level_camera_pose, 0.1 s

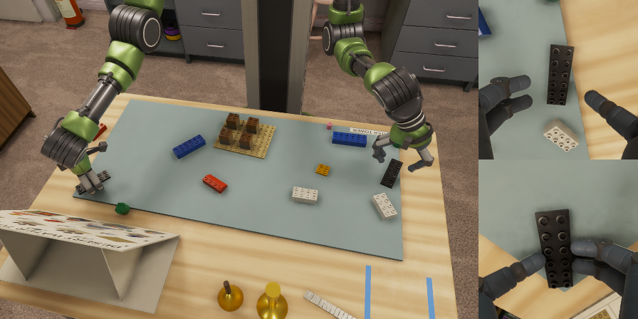R -472 804 545, 0 100 0, 58 0 -81, 26, tips 0 -22 129, 12 21 131, -12 22 130. L 365 757 541, 0 100 0, 84 0 -54, 58, tips 0 38 138, 12 -38 141, -12 -36 138. Base. Camera 816, -5 80 60, 100 6 0
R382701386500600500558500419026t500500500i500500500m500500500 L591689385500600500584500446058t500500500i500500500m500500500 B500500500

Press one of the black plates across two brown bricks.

R382701386500600500558500419018t500505500i500495500m500495500 L591690385500600500584500446050t500498499i500501499m500499500
